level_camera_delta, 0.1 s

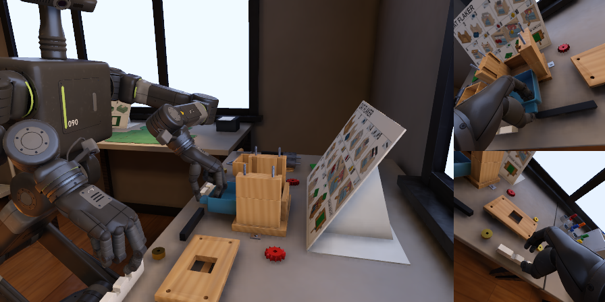R -186 307 425, 0 100 0, 98 0 -21, 27, tips 15 26 124, 24 68 125, 6 68 125, -10 40 66, -21 39 60. L -56 327 707, -1 99 -10, -100 0 1, 19, tips 5 -24 124, 22 -57 123, 6 -60 123, -10 -42 56, -22 -42 51. Base. Camera 377, -1 28 96, 100 2 0

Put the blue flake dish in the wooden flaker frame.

R500500500500500500501t499500500i500500500m500500500l500500500 L505499500500500500485t511471491i499507498m499514494r500500500l500500500 B500500500
